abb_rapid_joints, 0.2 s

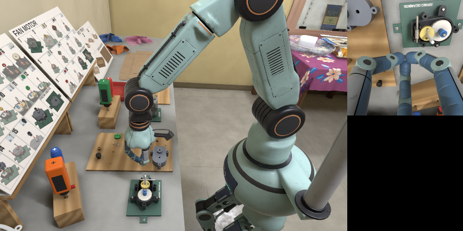R joints -6 16 118 -2 38 -48, 402 42 120, 0 -1 -100, 56 83 -1, 1, tips 0 -10 145, 9 4 146, -5 3 144. Torso joints 276. Base. Camera 357 527 671, -9 -80 -60, -100 5 8
MoveAbsJ [-6.2,16.1,117.9,-2.1,38.4,-48.2], vmax, fine, tool0;
g_MoveTo 0.9;
Set_thumb [0.0,-10.4,144.7];
Set_index [8.7,4.3,145.6];
Set_middle [-4.6,2.9,143.9];
Set_torso [276.3];
Set_base [0.0,0.0,0.0];

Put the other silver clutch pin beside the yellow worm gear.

MoveAbsJ [-10.6,16.6,117.4,-2.2,38.8,-47.1], vmax, fine, tool0;
g_MoveTo 0.0;
Set_thumb [0.0,-7.7,143.3];
Set_index [4.8,2.2,143.4];
Set_middle [-1.2,1.4,142.5];
Set_base [-0.1,0.0,0.0];
